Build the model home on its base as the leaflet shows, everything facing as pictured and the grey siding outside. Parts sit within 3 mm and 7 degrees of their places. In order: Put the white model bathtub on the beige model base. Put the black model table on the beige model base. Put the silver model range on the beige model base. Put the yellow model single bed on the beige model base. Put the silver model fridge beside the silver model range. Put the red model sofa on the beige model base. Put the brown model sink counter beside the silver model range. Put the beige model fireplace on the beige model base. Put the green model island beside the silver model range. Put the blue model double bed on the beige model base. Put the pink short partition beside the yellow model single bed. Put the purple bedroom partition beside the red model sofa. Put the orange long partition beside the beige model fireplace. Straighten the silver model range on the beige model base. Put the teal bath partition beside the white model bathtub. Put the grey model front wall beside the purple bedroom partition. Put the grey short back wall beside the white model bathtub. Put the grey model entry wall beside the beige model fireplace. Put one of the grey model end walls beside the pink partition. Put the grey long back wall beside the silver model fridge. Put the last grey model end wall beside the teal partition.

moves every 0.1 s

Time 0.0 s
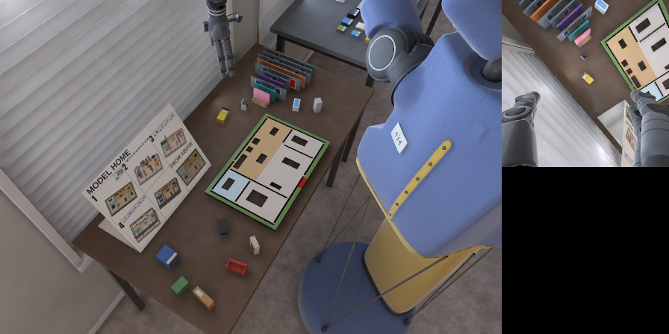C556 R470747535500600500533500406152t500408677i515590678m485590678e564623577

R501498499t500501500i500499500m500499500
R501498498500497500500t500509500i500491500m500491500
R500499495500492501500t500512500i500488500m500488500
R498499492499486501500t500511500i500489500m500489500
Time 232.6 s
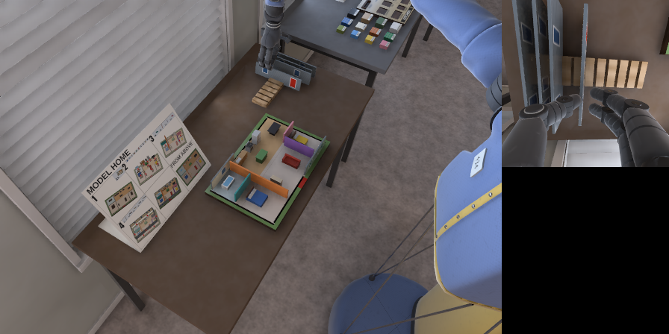C556 R517801590496600493450492414013t500481676i515517678m485517678e612669551

R502502501t500501500i500499500m500499500
R504505503t500506498i500495498m500495498
R503506501t500501500i500498500m500498500
R501505499t500506498i500494498m500495498
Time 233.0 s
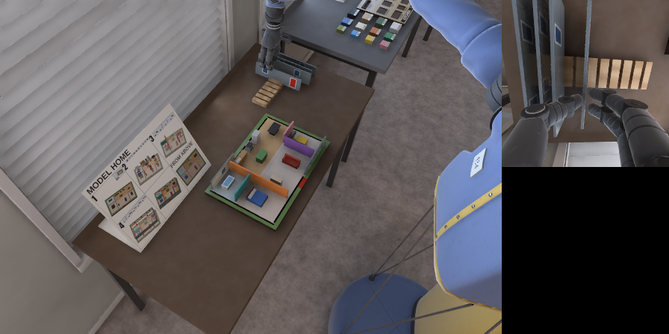C556 R518803591497600493450492414007t500485675i515514677m485514677e611671550

R501504499t500500501i500500501m500501500
R501504499t500505499i500496499m500496499
R500504497t500499501i500501501m500501501
R500503496t500497501i500502500m500501501
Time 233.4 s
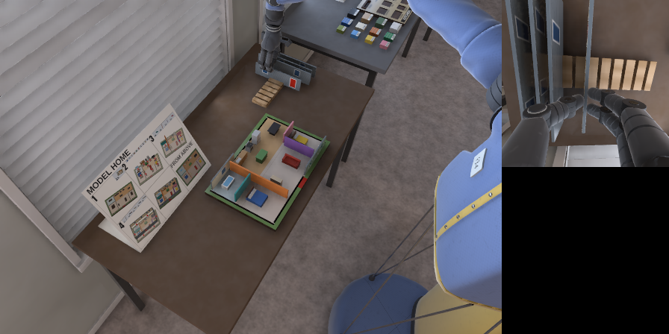C556 R517806591497600493450492414004t500487675i515513677m485513677e611672550

R499501496i500503501m500502502
R499500496t500497501
Rt500499500m500501500
hold
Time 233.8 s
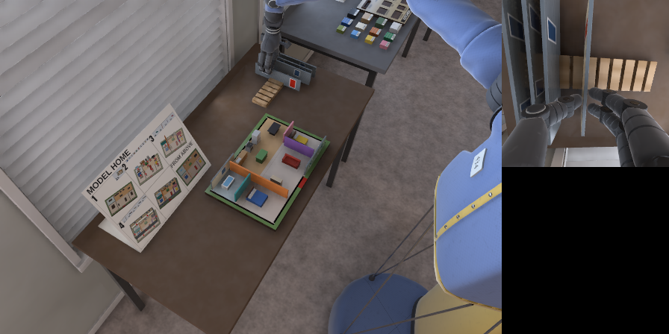C556 R517807590497600493450492414010t500483676i515515678m485515679e610673550

hold
Rt500504500i500495500m500495500
Rm500496500
Rt500504500i500495500m500496500
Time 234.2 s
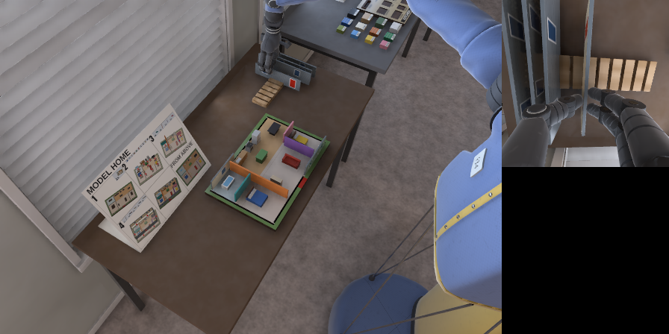C556 R517807590496600493450492414005t500486676i515513678m485513678e610673550

Rt500499500i500494500m500499500
Rt500509496i500493497m500493497
Rt500519491i500486493m500485494
Rt500528485i500481489m500480490
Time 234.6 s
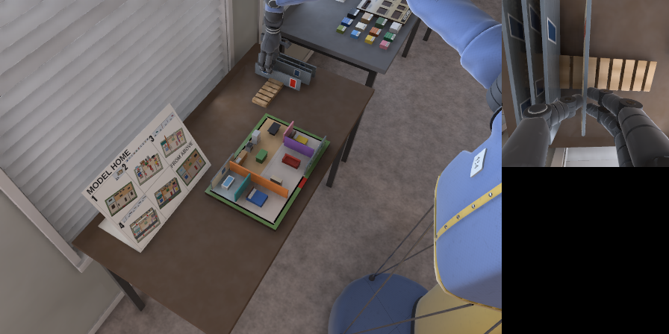C556 R517807590496600493450492414001t500487676i515510678m485511678e610673550

Rt500526486
R501495498i500480490
R501489498m500480491
R501480498
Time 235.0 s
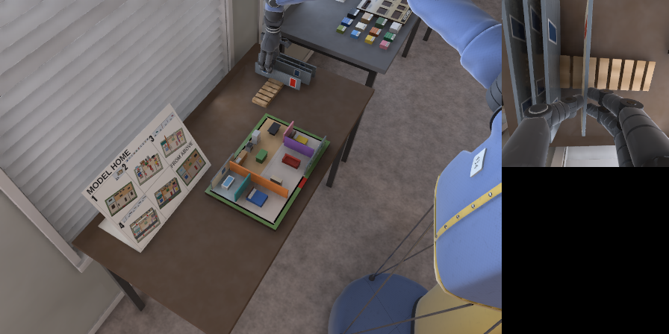C556 R517805590496600493450492414000t500488676i515510678m485510677e611672550

R501471497500499500500
R501465487500497500500
R502463471500493500500e509480502
R503467456500489499500
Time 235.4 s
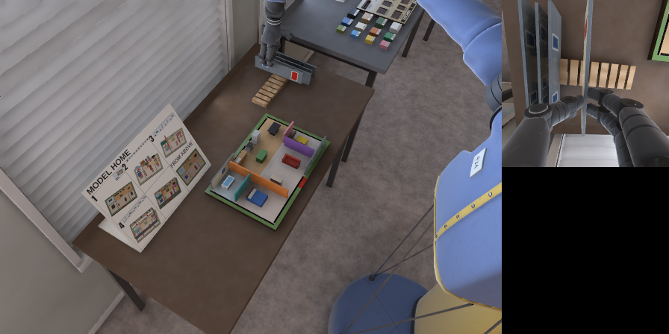C556 R517792584496600494455492411000t500488676i515510678m485510677e617664552

R503474445500486499500
R503482440499484499500
R503488438499483499500
R503491437499483499500e498495499
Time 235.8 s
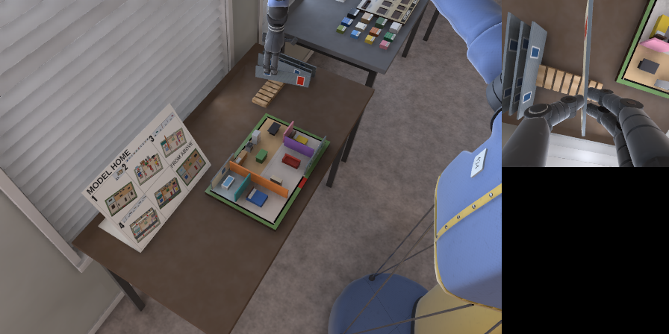C556 R519783559498600494477494403000t500488676i515510678m485510677e624659554

R503493437499483499500e495492498
R503495436499483499500e491494497
R503497436499483499500e489498497
R504499436498484499500e486498496
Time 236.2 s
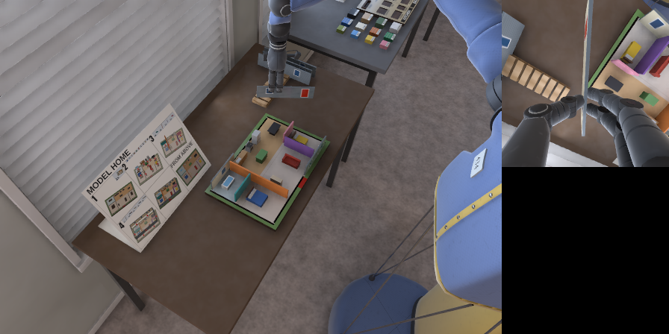C556 R521781531500600494502494400000t500488676i515510678m485510677e622656553

R504500436498484499500
R503500436499483499500
R503499437499483500500e475498491
R503499437499483500500e475496491
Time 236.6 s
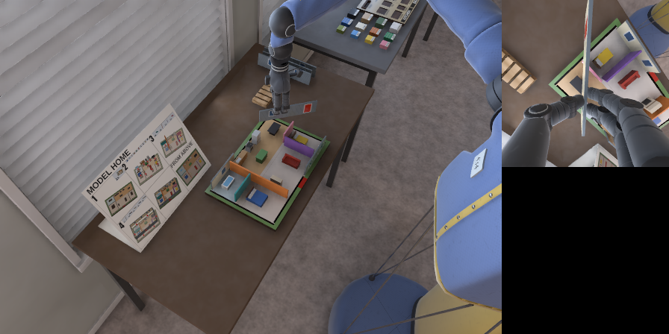C556 R523782504502600494527494404000t500488676i515510678m485510677e613654550

R503499437499484500500e470498488
R504499436499484499500e469498488
R504499437499483499500e466497485
R503499438499483500500e464497482
